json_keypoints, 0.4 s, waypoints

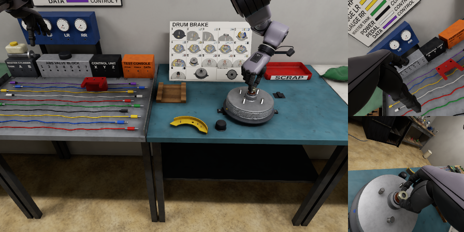R 233 -533 126, 0 0 -100, -61 79 0, 9, tips 14 30 124, 22 63 126, 5 45 63, -12 43 56, -28 40 51. L 335 327 300, 0 0 -100, -100 0 0, 96, tips 15 12 123, 26 -105 124, 5 -106 125, -16 -106 122, -40 -102 103. Base. Camera -588 -223 635, 78 1 -63, 1 -100 -1
{"right": {"points": [232.3, -533.2, 246.0, 241.5, -544.3, 126.0, 223.8, -521.6, 126.0], "thumb": [14.4, 30.1, 124.0], "index": [21.9, 63.0, 125.6], "middle": [5.0, 44.9, 63.0], "ring": [-11.8, 43.1, 55.7], "little": [-27.7, 39.9, 51.0]}, "left": {"points": [334.7, 327.4, 420.2, 276.7, 327.5, 300.2, 392.7, 327.4, 300.3], "thumb": [15.0, 12.0, 123.1], "index": [25.9, -105.4, 124.4], "middle": [5.0, -106.2, 125.3], "ring": [-16.1, -106.3, 121.7], "little": [-39.7, -102.0, 103.2]}, "base": [0.0, 0.0, 0.000]}

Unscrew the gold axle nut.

{"right": {"points": [233.3, -532.8, 246.0, 242.4, -544.9, 126.0, 224.8, -520.2, 126.1], "thumb": [14.4, 28.8, 124.2], "index": [21.9, 64.0, 125.7], "ring": [-11.6, 43.2, 55.7], "little": [-27.5, 39.9, 51.0]}, "left": {"points": [334.7, 327.6, 420.3, 276.7, 327.6, 300.3, 392.7, 327.6, 300.3]}, "base": [0.1, 0.1, 0.000]}
